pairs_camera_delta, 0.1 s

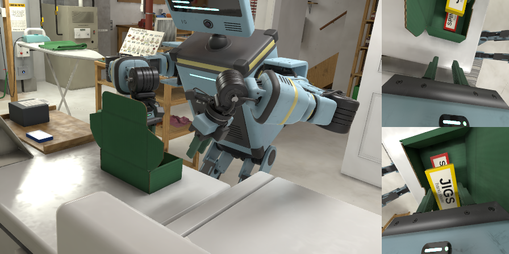R -145 59 1103, -6 94 33, -64 22 -74, 54. L 15 63 968, -39 74 55, 63 -22 75, 34. Base. Camera 517, 7 -94 -33

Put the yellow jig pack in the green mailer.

R: position x=+0 y=+9 z=+4 rotation rx=+0.0 ry=+0.0 rz=+0.0 grip=-10 | L: position x=+0 y=+0 z=+0 | base forward=+0 left=+0 turn_left=+0.0
